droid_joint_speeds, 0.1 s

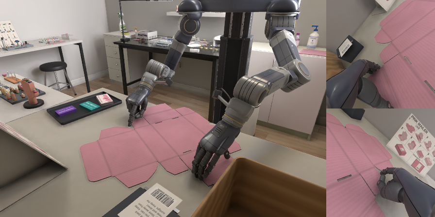R joints 59 27 -69 102 6 -68 27, 540 -249 777, 17 -3 -99, 97 -15 17, 0, tips 32 78 94, 29 111 121, 6 40 64, -10 37 59, -22 38 55. L joints 13 67 -52 40 56 -62 -19, 697 120 798, -6 4 -100, -83 56 7, 96, tips 15 12 123, 21 -106 124, 4 -108 125, -13 -107 122, -28 -104 102. Torso joints 493. Base. Camera 1217 244 1242, -78 -43 -45, -47 88 -2

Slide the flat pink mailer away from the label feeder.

[0.00, 0.27, 0.02, -0.22, 0.58, 0.23, -0.46, 1.00, 0.000, 0.000, 0.000, -0.011, -0.013, 0.012, 0.000, 0.000, 0.000, 0.000, 0.000, 0.000, 0.000, 0.000, 0.000, 0.60, -0.28, -0.48, 1.09, -0.32, -0.19, 0.95, 0.00, 0.000, 0.000, 0.000, 0.000, 0.000, 0.000, 0.000, 0.000, 0.000, 0.000, 0.000, 0.000, 0.000, 0.000, 0.000, -0.006, 0.000, 0.000, 0.00]
